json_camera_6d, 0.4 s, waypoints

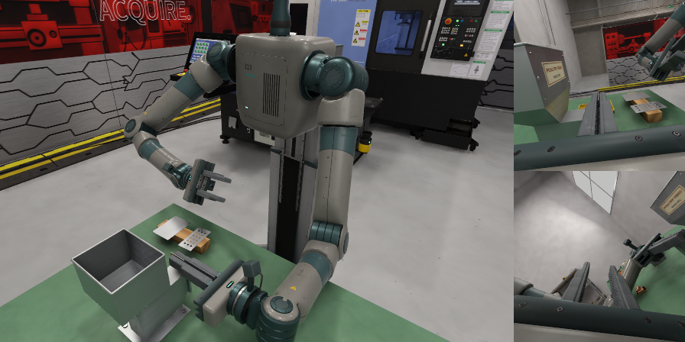R -90 47 756, 59 11 -80, -29 95 -8, 40. L -175 197 644, -82 -27 50, 57 -38 73, 4. Camera 593, 1 -88 -48
{"right": {"position": [-0.090, 0.047, 0.756], "rotation": [-0.753, -0.285, -0.593, -0.295, 0.952, -0.084], "gripper": 0.040}, "left": {"position": [-0.175, 0.197, 0.644], "rotation": [0.006, -0.882, -0.471, 0.571, -0.384, 0.726], "gripper": 0.004}}

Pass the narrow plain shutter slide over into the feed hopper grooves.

{"right": {"position": [-0.089, 0.048, 0.756], "rotation": [-0.749, -0.281, -0.600, -0.291, 0.953, -0.083], "gripper": 0.040}, "left": {"position": [-0.169, 0.198, 0.639], "rotation": [-0.006, -0.881, -0.473, 0.571, -0.391, 0.722], "gripper": 0.032}}
